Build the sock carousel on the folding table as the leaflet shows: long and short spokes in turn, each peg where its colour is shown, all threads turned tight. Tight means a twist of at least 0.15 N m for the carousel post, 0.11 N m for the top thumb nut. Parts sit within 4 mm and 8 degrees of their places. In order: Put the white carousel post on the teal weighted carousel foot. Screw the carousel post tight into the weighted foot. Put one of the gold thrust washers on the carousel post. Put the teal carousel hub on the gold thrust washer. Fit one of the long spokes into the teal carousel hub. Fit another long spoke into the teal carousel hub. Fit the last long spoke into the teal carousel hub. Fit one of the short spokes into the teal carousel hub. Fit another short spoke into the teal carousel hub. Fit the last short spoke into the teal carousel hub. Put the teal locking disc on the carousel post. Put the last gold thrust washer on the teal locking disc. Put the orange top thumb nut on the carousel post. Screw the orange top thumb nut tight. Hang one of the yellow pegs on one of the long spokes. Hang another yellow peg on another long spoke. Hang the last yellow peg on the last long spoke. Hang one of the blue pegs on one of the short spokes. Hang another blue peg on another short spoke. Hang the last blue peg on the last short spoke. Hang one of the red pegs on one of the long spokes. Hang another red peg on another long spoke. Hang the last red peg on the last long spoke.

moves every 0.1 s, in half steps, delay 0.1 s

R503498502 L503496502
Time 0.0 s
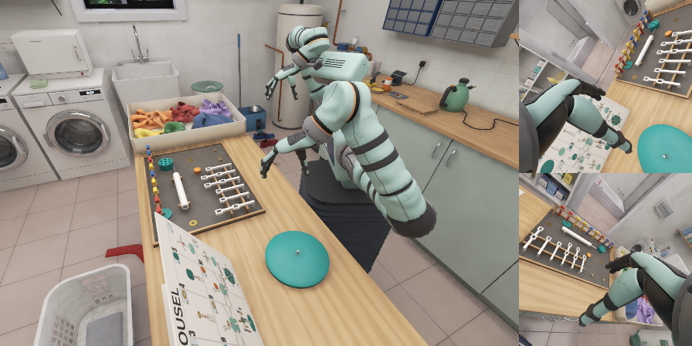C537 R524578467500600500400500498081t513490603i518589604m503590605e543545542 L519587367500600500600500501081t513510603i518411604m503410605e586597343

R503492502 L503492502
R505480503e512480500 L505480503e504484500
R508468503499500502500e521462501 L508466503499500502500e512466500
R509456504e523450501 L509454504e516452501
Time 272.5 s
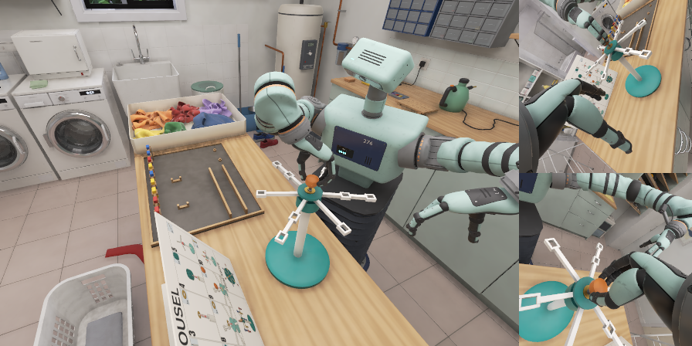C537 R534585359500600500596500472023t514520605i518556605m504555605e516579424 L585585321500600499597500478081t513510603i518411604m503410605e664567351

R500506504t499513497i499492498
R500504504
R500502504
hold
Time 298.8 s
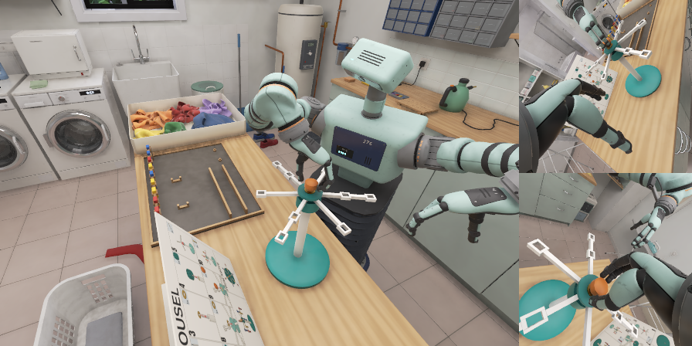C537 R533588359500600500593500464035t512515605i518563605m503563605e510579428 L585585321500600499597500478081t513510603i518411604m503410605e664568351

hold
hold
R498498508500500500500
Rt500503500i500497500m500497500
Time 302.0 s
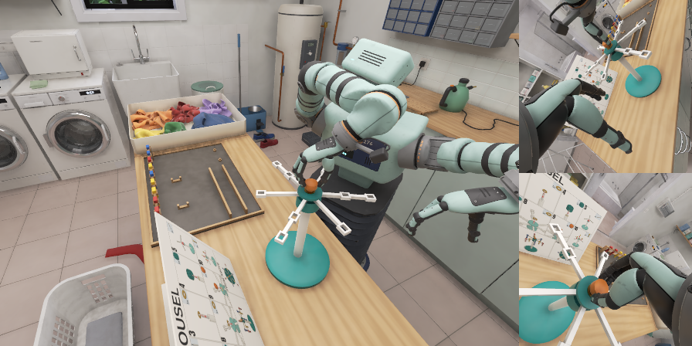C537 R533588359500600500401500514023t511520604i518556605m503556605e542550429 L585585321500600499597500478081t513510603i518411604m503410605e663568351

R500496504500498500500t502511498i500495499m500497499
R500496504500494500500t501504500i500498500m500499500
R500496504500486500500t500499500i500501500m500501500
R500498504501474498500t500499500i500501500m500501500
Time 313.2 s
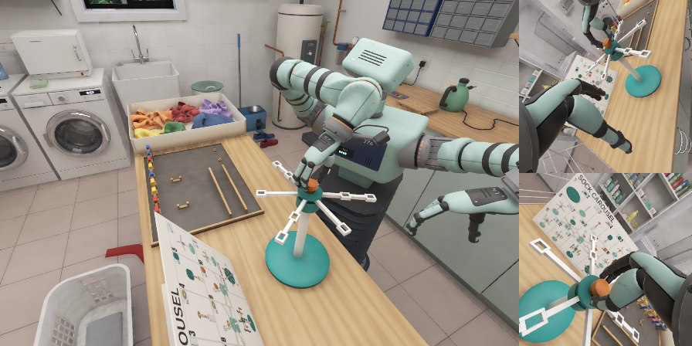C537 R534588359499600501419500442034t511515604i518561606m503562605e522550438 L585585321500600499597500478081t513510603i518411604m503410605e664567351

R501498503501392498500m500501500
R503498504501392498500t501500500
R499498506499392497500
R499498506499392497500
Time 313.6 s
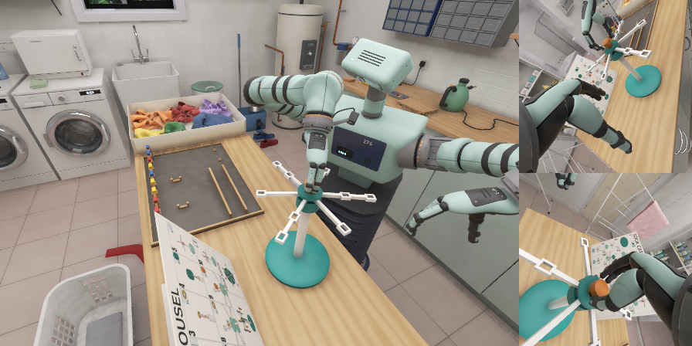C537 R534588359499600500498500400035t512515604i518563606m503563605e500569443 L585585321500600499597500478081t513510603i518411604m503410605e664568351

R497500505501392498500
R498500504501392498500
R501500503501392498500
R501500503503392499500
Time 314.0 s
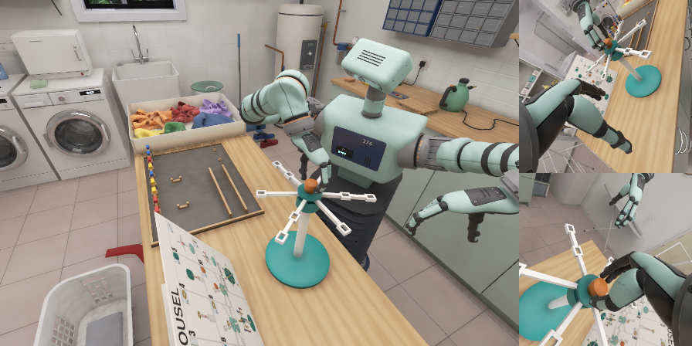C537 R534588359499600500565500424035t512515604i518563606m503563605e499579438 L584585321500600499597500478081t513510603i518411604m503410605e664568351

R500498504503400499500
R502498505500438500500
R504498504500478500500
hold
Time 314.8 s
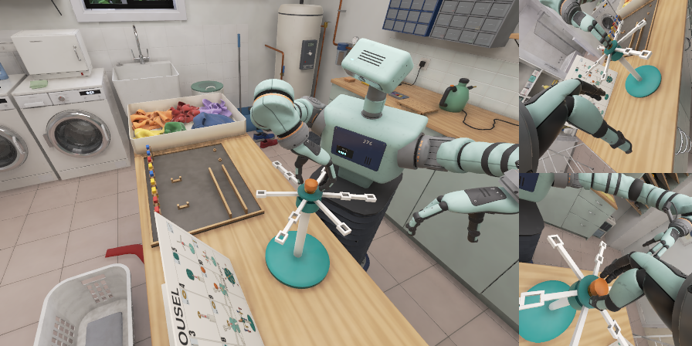C537 R534588359500600500596500473035t512515604i518563606m503563605e512578427 L585585321500600499597500478081t513510603i518411604m503410605e664568351

Re506508496
R499498506499502502500i500494500m500495500
Rt500499500i500493500m500495500
R500498504i500498499m500495500
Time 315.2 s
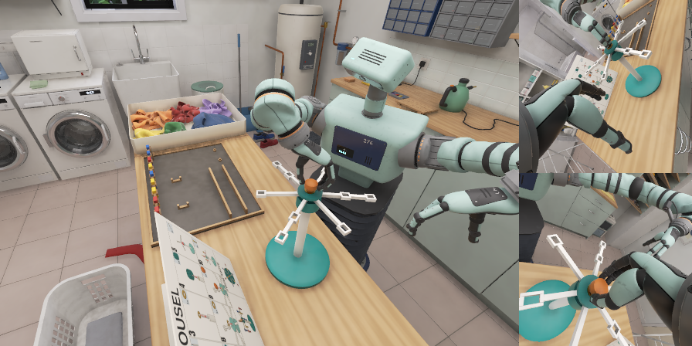C537 R534588359499600500596501472027t513519604i518558606m503558605e512579427 L585585321500600499597500478081t513510603i518411604m503410605e664567351

Rt500499500i500497499m500499500
R498498504500502500500t501509499i500493498m500499499
R497498505498504499500t501516496i500489497m500497498
R499496506498510499500t502520495i499485496m500494498e493514501
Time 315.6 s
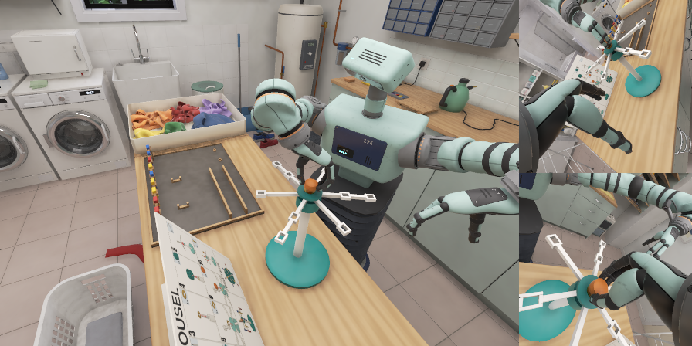C537 R534588359499600500596500470024t513520604i518556606m503556605e511579427 L585585321500600499597500478081t513510603i518411604m503410605e664567351

R500496504500520500500t501518495i499485495
R500496504500552500500i499484495m501493497
R500496504500584500500
R500496504498596499500t503518495m500494498
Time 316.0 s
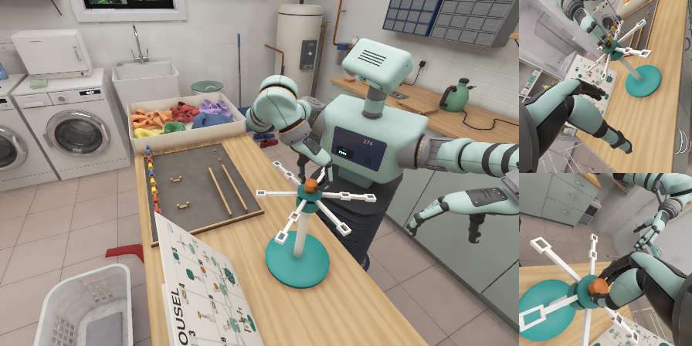C537 R534588359499600500583501444023t512520604i518555606m503555605e507582430 L585585321500600499597500478081t513510603i518411604m503410605e664568351

R500496504498600499500
R501496503498600499500
R501496503498600499500
R501496503498600499500
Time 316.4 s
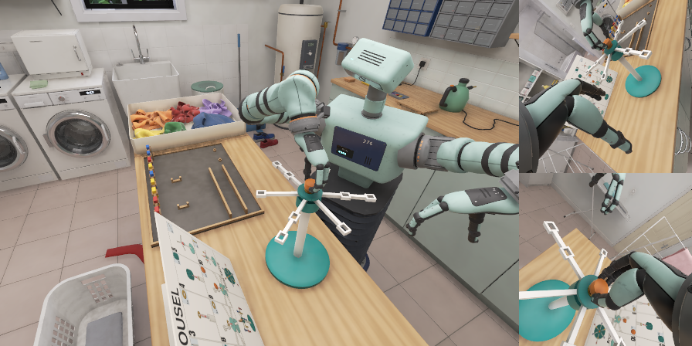C537 R534588359499600501522501402022t511520604i519555605m503555605e498579439 L585585321500600499597500478081t513510603i518411604m503410605e664568351

R501496503500600500500
R501496503499600502500
R501496503497592501500
R499496502497558501500t506518495m501494498
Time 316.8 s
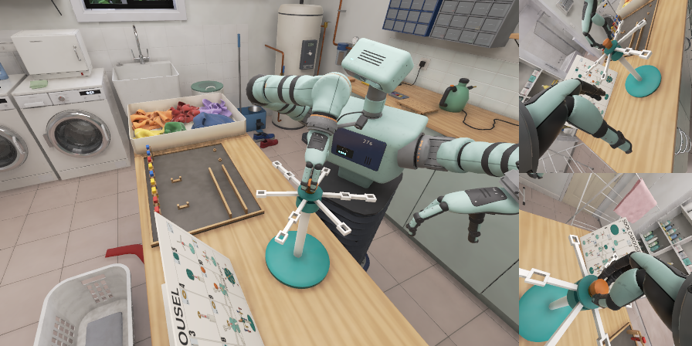C537 R534589359500600500450500414022t509520604i519555605m503556605e505563441 L585585321500600499597500478081t513510603i518411604m503410605e664568351

R498496504t509518495
hold
Rt511519495i498487496
R500496504500506500500
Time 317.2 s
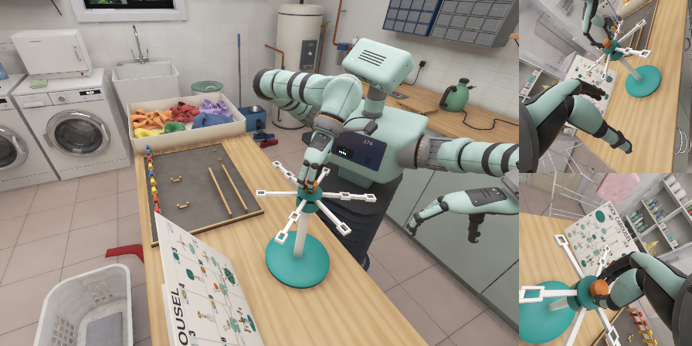C537 R534589358500600500436500423022t508520604i519554605m504556605e510558440 L585585321500600499597500478081t513510603i518411604m503410605e664568351

R500496504500526500500
R501496503500540500500
R501496503499530502500t511519495
R500496504
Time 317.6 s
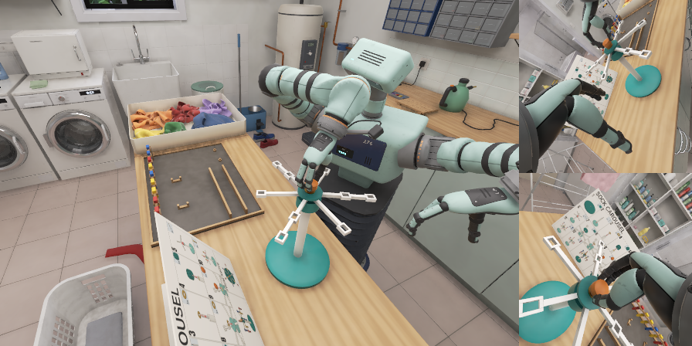C537 R534588358500600500423500436022t508520604i519554606m504556605e514555439 L585585321500600499597500478081t513510603i518411604m503410605e664568351

R499496506500504500500t513520494i498487495
hold
R500496504
R500496504500506500500
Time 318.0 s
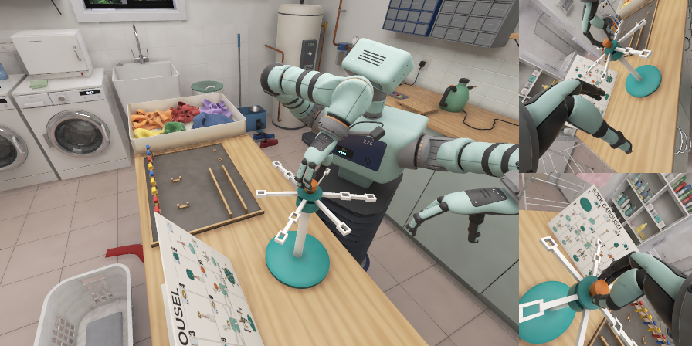C537 R534588358500600500422500438023t509520604i518554605m504556605e515554439 L585585321500600499597500478081t513510603i518411604m503410605e664568351

R500496504500524500500
R498496504500542500500t512520494
R499496506500532500500t504517495m500492497
R499494511t498511497m500492497
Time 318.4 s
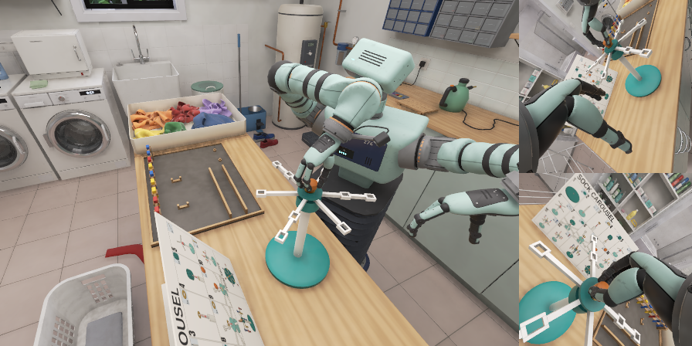C537 R534589357500600500411500454011t522529602i517550604m504555605e520552437 L585585321500600499597500478081t513510603i518411604m503410605e664568351

Rt492507498i500492497m500495498
hold
Rt493510497i500490497m500493498
R499496506499512502500t493510497
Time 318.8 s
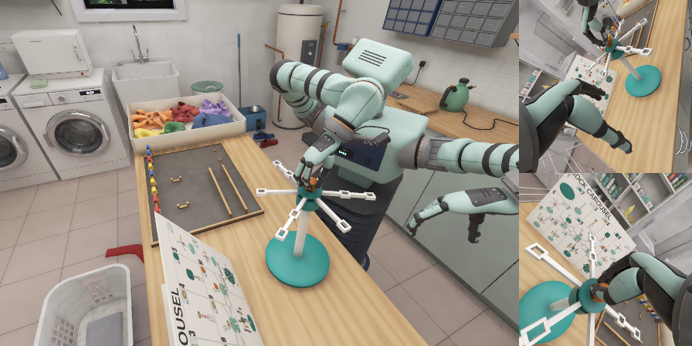C537 R534588358500600500410500456008t522530602i517548604m503554605e522551437 L585585321500600499597500478081t513510603i518411604m503410605e664567351

R499498506500534500500
R499496506500538500500t494511497i499490497m501492498
R503496508499520502500t494509497m501492498
hold
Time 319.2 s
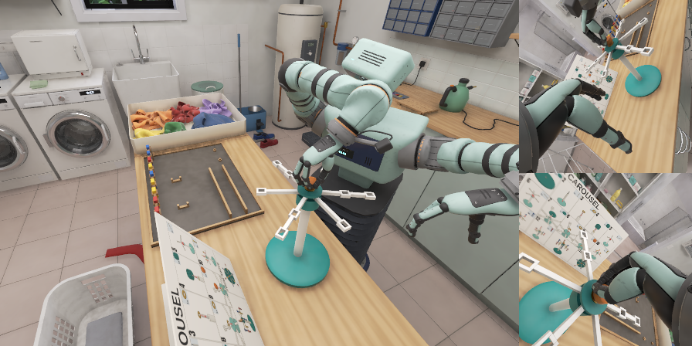C537 R533588358500600500403500475003t520533602i517544604m503553605e528549434 L585585321500600499597500478081t513510603i518411604m503410605e664567351

Rt495510496i500492496m500491497
Rm500490497
hold
R502496505i500492497
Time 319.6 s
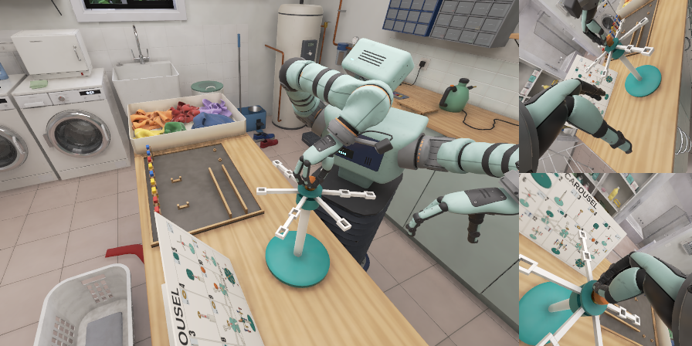C537 R533588358499600500403499476001t519534602i517543603m503552605e529549434 L584585321500600499597500478081t513510603i518411604m503410605e664567351

hold
Rt496510496i499492497
Rm500491497
hold
Rt495507497i500494497m501493497
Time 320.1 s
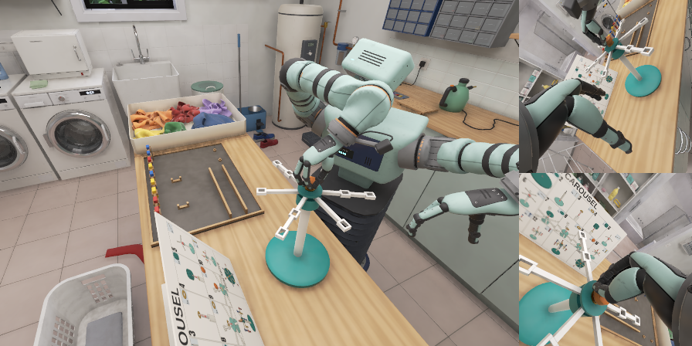C537 R533588357499600500403499476000t519535602i517543604m503552606e529549434 L585585321500600499597500478081t513510603i518411604m503410605e664567351

Rt494497501i500505501m501500499
Rt494484502i500517502m500509499
Rt493480503i501520502m500511500
Rt492479502i500515500m500511499
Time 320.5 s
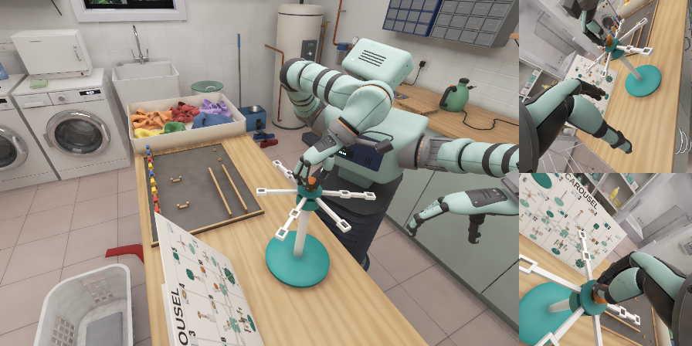C537 R533588357499600500403499476012t520530603i517552605m503557605e529549434 L585585321500600499597500478081t513510603i518411604m503410605e664567351

Rt490483501i500507500m500506500
Rt496494500m500502500
Rt500501500i500501500
Rm500499500
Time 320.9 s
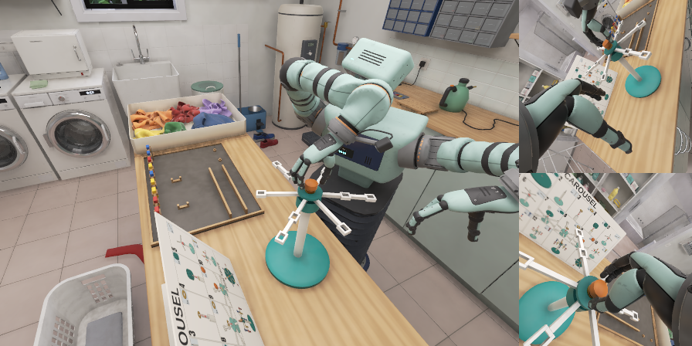C537 R533588358499600500403499476040t511511604i518563605m503565605e529549434 L585585322500600499597500478081t513510603i518411604m503410605e664567351

hold
hold
Rt501501500
hold
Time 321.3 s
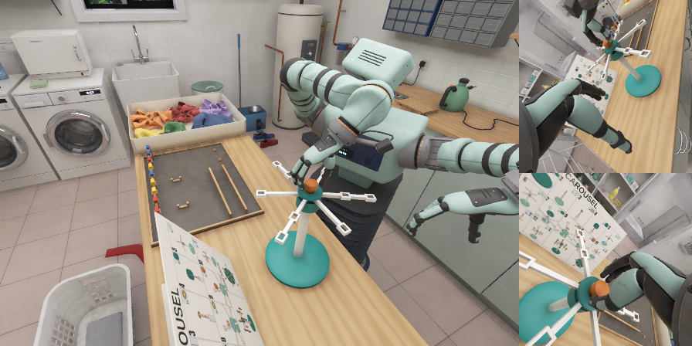C537 R534588358499600500403499476036t512514604i518563605m503564605e529549434 L585585321500600499597500478081t513510603i518411604m503410605e664568351

hold
hold
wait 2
R501498507499484497500t500502500i500499500
R502498510499468497500t500508499i500495500m500498500
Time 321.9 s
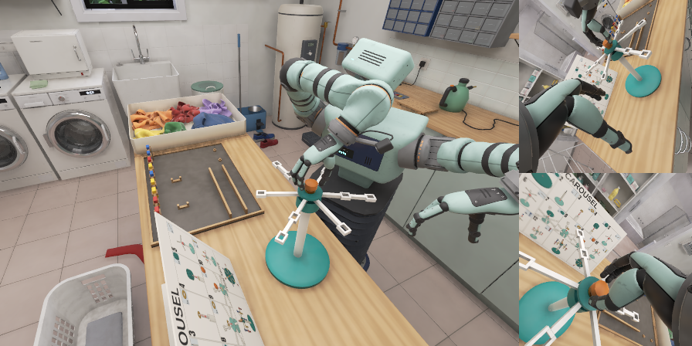C537 R533588358499600500403499476036t513515604i518563605m503564605e529549434 L585585321500600499597500478081t513510603i518411604m503410605e664568351

R500498509501456498500t500503500i500498500m500499500
R500498504501454498500t500499500i500501500
R500498504500470500500i500502500
hold
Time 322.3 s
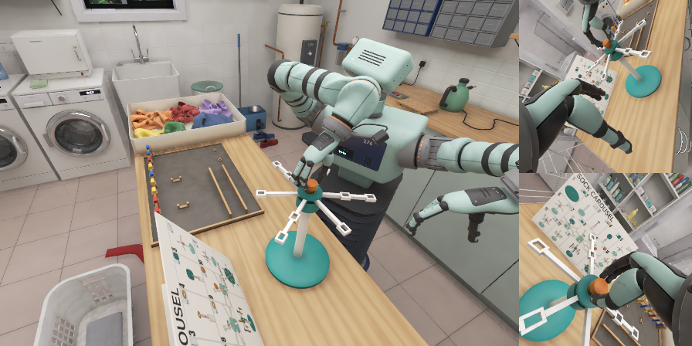C537 R534588359500600500415501448031t513518604i518561605m503563605e519552438 L584585322500600499597500478081t513510603i518411604m503410605e664568351

hold
hold
R499496502t500503500i500497500m500497500
R498496499t500505500i500495500m500495500
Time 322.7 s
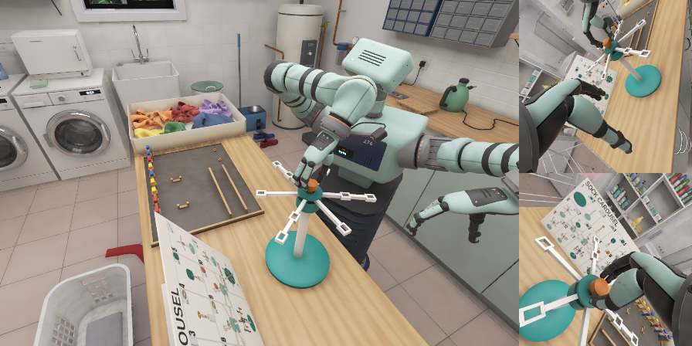C537 R534588359500600500417500444033t513516604i518562605m503563605e518552438 L585585321500600499597500478081t513510603i518411604m503410605e664568351

hold
Rt500501500i500495500m500495500
Rt500499500i500495500m500495500
Rt500501500i500499500m500499500
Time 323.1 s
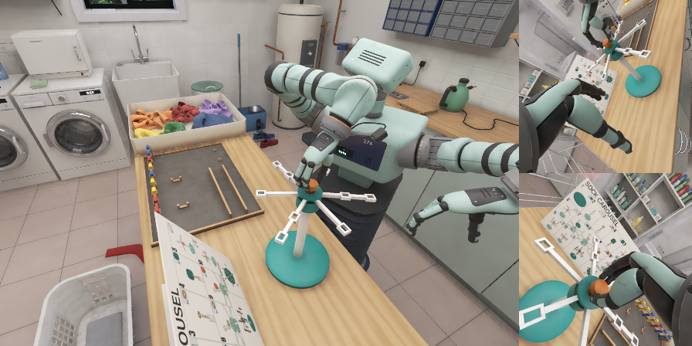C537 R534588358500600500417500444026t513519605i518557605m503558605e518552438 L585585321500600499597500478081t513510603i518411604m503410605e664568351

R500498504498502499500t501509498i500497499m500499499
R502498505498504499500t502517496i500493497m500497498
R500496504500510500500t502520494i499489496m500494497
R498496504500516500500t502518495m500494498
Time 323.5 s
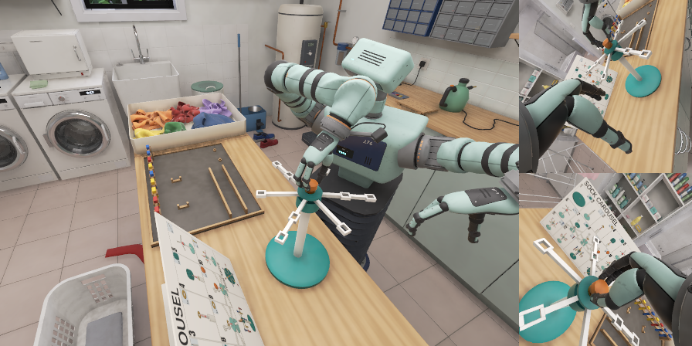C537 R534588358501600500416500446023t513521604i518556605m503557605e519552438 L585585321500600499597500478081t513510603i518411604m503410605e664568351

R499496502500528500500t502518495i499488497m500493498
R500496504500534500500i500489497
R500496504500522500500
R498496504500508500500
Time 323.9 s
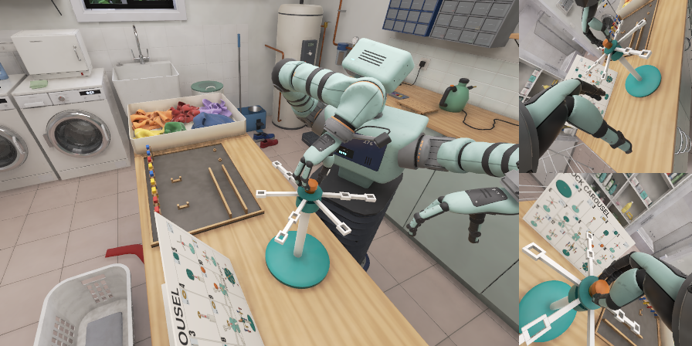C537 R534588358501600500407501464023t509521604i518555605m503557605e525550436 L585585321500600499597500478081t513510603i518411604m503410605e664568351

Rt507518495
R499496506
Rt508519495
R500496504500504500500
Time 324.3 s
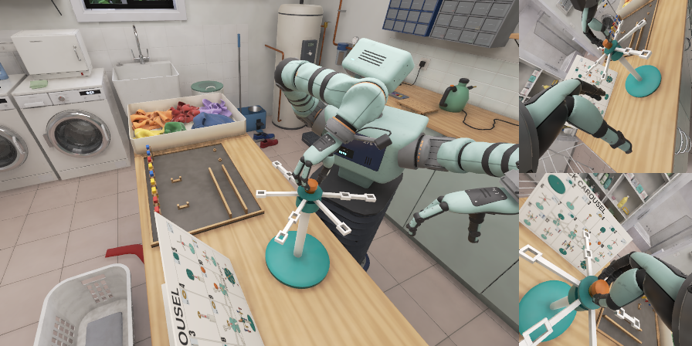C537 R534588358501600500406501465022t509521604i519555605m503557605e525550436 L585585321500600499597500478081t513510603i518411604m503410605e664568351

R500496504500520500500
R500496504500534500500
R500496504500526500500t509519495i498490497
R499496506
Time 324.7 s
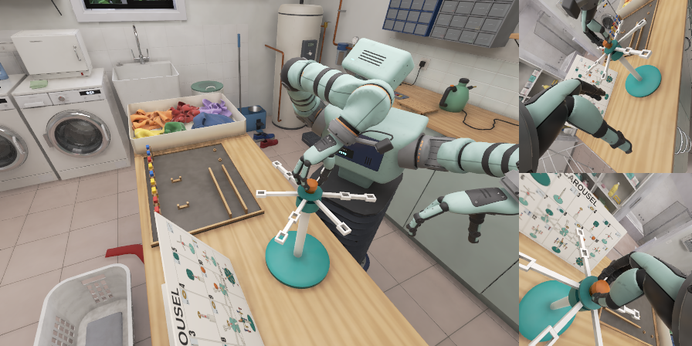C537 R534588358501600500402501481022t511522604i519554605m503558605e531549434 L585585321500600499597500478081t513510603i518411604m503410605e664568351

hold
hold
hold
Lt515493502i501494498m500497500
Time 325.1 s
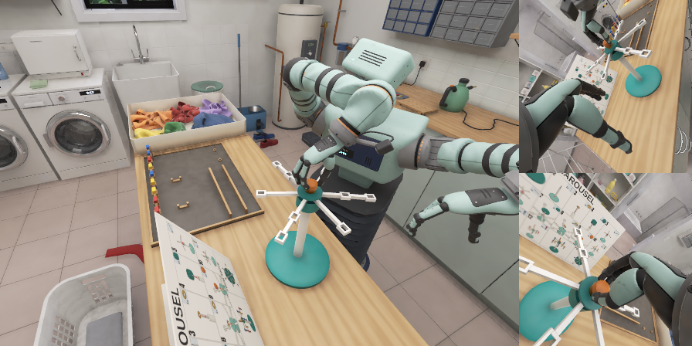C537 R534588358501600500402501482022t512522604i519554605m503558605e531549434 L585585321500600499597500478081t513510603i518411604m503410605e664567351

Lt540467497i502483491m500486497
Lt550442483i503476485m500473490
Lt532425466i504474480m500473488
Lt500432462m500476484
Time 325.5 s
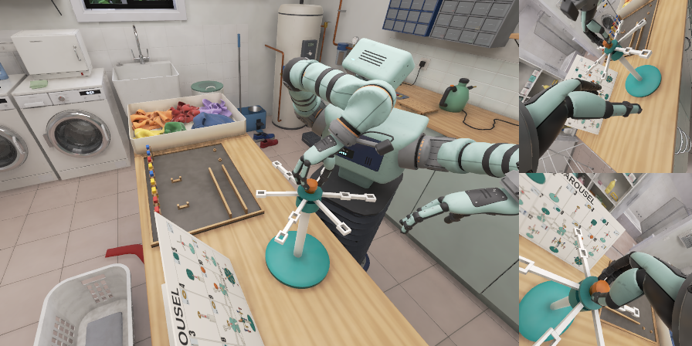C537 R534588358501600500402501482022t512522604i519554605m503558605e531549434 L585585321500600499597500478068t561472596i520392594m503390600e664567351

Lt484456475i502492491m500487490
Lt485481489i500498498m500494495
Lt490494499i500504504m500507505
Lt493504507i501512511m500541519
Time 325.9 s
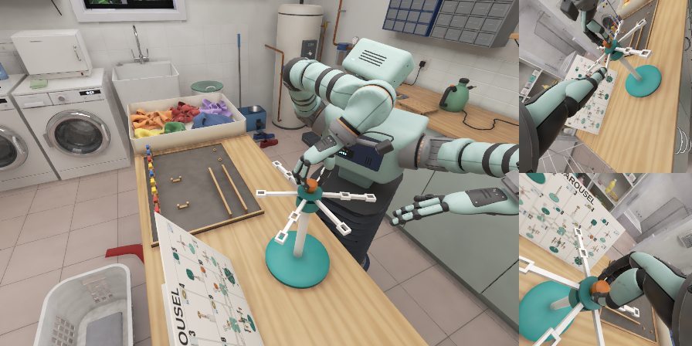C537 R534588358501600500402501482022t512522604i519554605m503558605e531549434 L585585321500600499597500478028t552417564i522380583m503373588e664567351

Lt489510512i502515513m501582501
Lt483515512i502518512m501580465
Lt482513508m501549450
Rt508518494m501491497 Lt488508503i500510505m500514463
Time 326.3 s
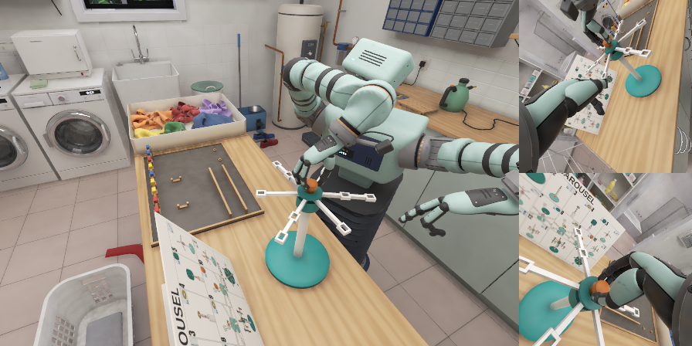C537 R534588358501600500402501482022t512522604i519554605m503558605e531549434 L585585321500600499597500478000t533429578i524401599m504465569e664567351

Lt494504501i500507503
Lt499503501m500500495
Rt502515495 Lm500500498
R501496507 Lt500502500
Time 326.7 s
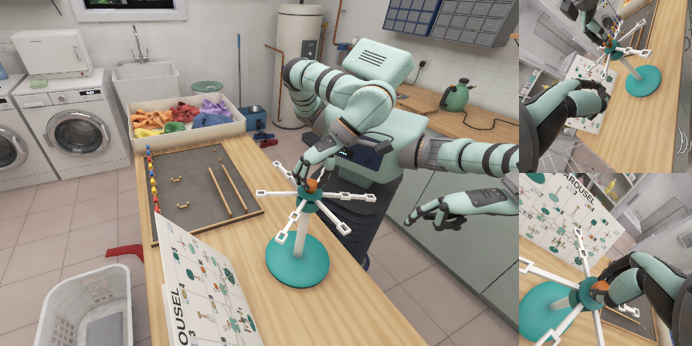C537 R534588358501600500402501482019t518524604i518553605m504557605e531549434 L585585321500600499597500478000t528433579i524407601m504466554e664567351

Rt499514496
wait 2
Rt498514496i499492497
Rt499507499i499496499m500496499
R500496509t501500500i500501500m500500501
Rt500499500m500501500
Rt500499500i500502500m500502500
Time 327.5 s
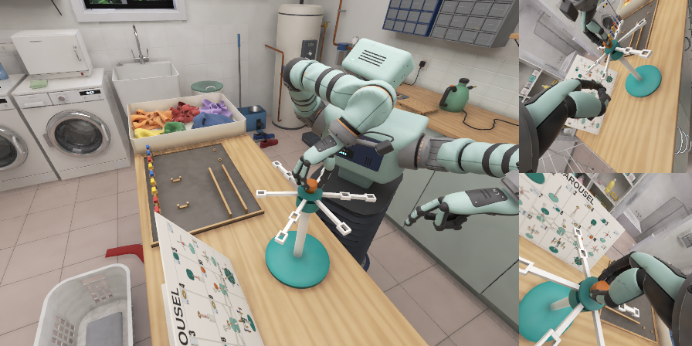C537 R534588358501600500402501482021t518522604i518555605m504558606e531549434 L585585321500600499597500478000t528435579i524408602m504466554e664567351

Rt499498500i500502500m500502500
Rt499497500i500502500m500503500
Rt497490500i500510500m500508500
R500498504t496491500i499512500m500506499
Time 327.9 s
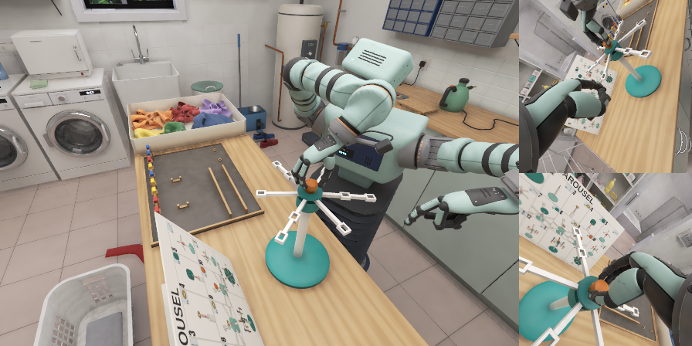C537 R534588358501600500402501482026t518520604i519557605m504561606e531549434 L585585321500600499597500478000t528435579i524408602m504466554e664567351

Ri499508500
Rt498498500i499502500
Rt498500500
Rt499500500
hold
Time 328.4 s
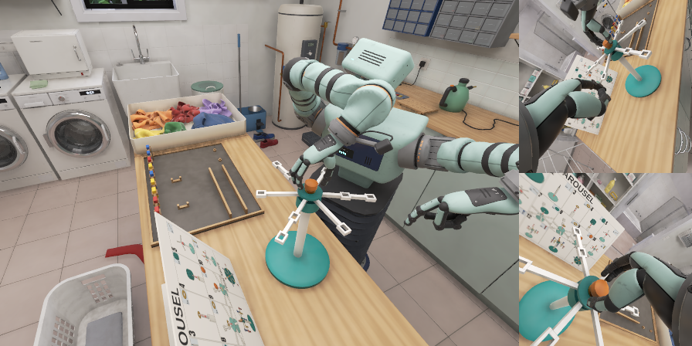C537 R534588358501600500402501482042t513512604i517567605m504567605e531549434 L585585321500600499597500478000t528435579i524408602m504466554e664568351

hold
R497478505
R492450507
R462450521499498502500
R422472539499496502500
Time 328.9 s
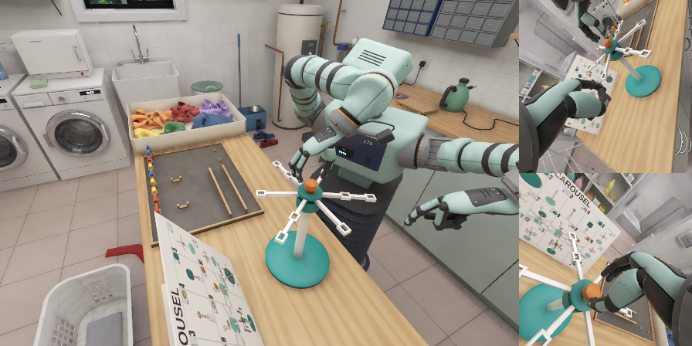C537 R530581360500600500402500482042t513512604i517567605m504567605e530547436 L585585321500600499597500478000t528435579i524408602m504466554e664568351

R393490549500494500500
R384498553501494498500
R385502554500494500500
R391502553500494500500
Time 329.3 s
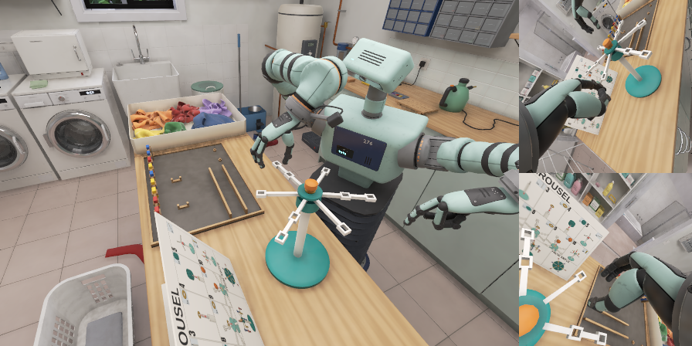C537 R505581370501600500403501477042t513512604i517567605m504567605e512548449 L584585321500600499597500478000t528435579i524408602m504466554e664568351

R392506551500494500500
R391516553500494500500e431544553
R392528551500494500500
R393540549500494500500
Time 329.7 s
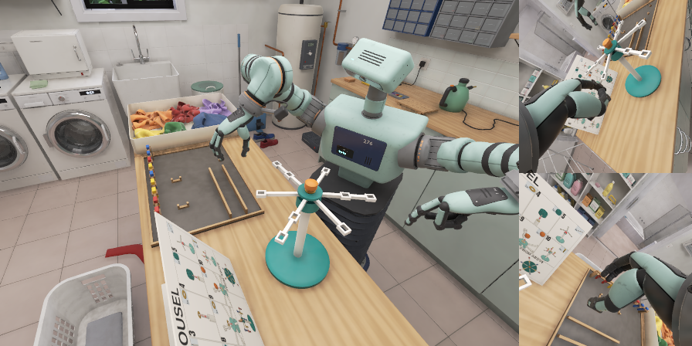C537 R484584379501600500404501473042t513512604i517567605m504567605e500553458 L585585321500600499597500478000t528435579i524408602m504466554e664568351

R395548548501494503500
R400552548499494502500
R403554545500494500500
R403554545500494500500
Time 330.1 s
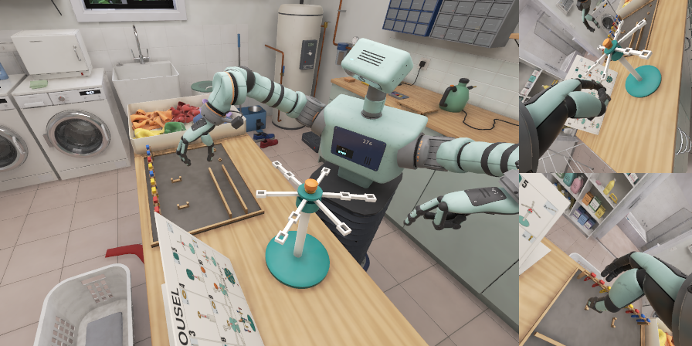C537 R460595388501600500405501468042t513512604i517567605m504567605e489564469 L584585321500600499597500478000t528435579i524408602m504466554e664568351

R402556545499494502500
R402556545499494502500
R402556547499494502500
R403556545499494502500
